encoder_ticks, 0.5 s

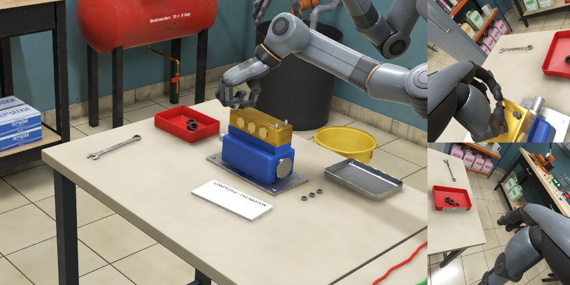R joints 9 10 -18 135 -2 -106 22, 480 -175 263, 0 0 -100, 100 0 0, 96, tips 17 -13 122, 29 106 123, 6 107 125, -18 107 121. L joints 25 45 -41 110 18 -76 63, 589 190 145, -1 -2 -100, -98 -18 1, 2, tips 17 -32 108, 25 -58 110, 6 -44 75, -13 -40 67. Torso joints 740. Base. Camera 634 1745 787, 0 -90 -43, -100 -3 5
2152,2158,1847,3583,2030,844,2297,96,17,-13,122,29,106,123,6,107,125,-18,107,121,2328,2555,1581,3295,2254,1179,2764,2,17,-32,108,25,-58,110,6,-44,75,-13,-40,67,740,0,0,2048

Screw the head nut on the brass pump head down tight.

2153,2158,1849,3582,2031,845,2296,96,17,-13,122,29,106,124,6,107,125,-18,107,121,2349,2660,1585,3289,2520,1396,2377,0,20,-51,98,24,-40,98,6,-44,69,-13,-40,61,740,0,0,2048
